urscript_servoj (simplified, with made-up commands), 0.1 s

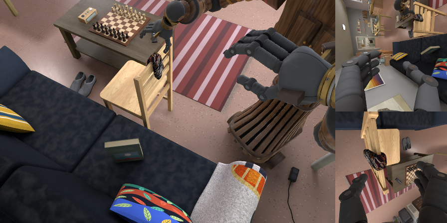R joints 9 50 117 27 -110 74, 488 -511 887, 21 -42 -88, 39 -79 47, 112, tips 0 -66 145, 23 64 146, 0 64 147, -23 64 147. L joints 79 5 78 76 -110 -25, 627 72 1347, 16 -89 -43, -7 42 -90, 55, tips 0 37 145, 23 -35 147, 0 -36 147, -23 -35 147. Torso joints 673. Camera 910 248 1688, -27 -43 -86, -83 56 -2
right: servoj([0.1592, 0.8701, 2.0376, 0.4705, -1.9246, 1.2967])
right: rq_move(28)
right: set_thumb([0.000, -0.066, 0.145])
right: set_index([0.023, 0.064, 0.146])
right: set_middle([0.000, 0.064, 0.147])
right: set_ring([-0.023, 0.064, 0.147])
left: servoj([1.3715, 0.0932, 1.3590, 1.3217, -1.9236, -0.4357])
left: rq_move(144)
left: set_thumb([0.000, 0.037, 0.145])
left: set_index([0.023, -0.035, 0.147])
left: set_middle([0.000, -0.036, 0.147])
left: set_ring([-0.023, -0.035, 0.147])
set_torso([0.673])

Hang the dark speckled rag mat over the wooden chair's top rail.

halt
